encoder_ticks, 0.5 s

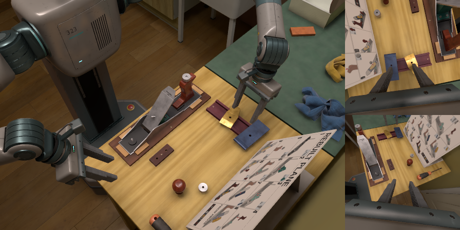R joints 102 67 -85 124 -76 70 -2, 531 -245 194, 25 44 -86, 87 -50 0, 46. L joints 101 43 -101 93 -74 79 -46, 643 222 94, -2 -18 -98, -100 7 1, 70. Torso joints 642. Base. Camera 906 -346 959, -41 37 -83, 70 72 -3
3213,2811,1076,3459,1182,2847,2026,46,3199,2532,903,3109,1204,2948,1530,70,642,0,0,2048

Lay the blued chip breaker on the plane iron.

3213,2811,1077,3459,1183,2847,2026,46,3114,2552,946,2912,1266,2932,1297,71,642,0,0,2048
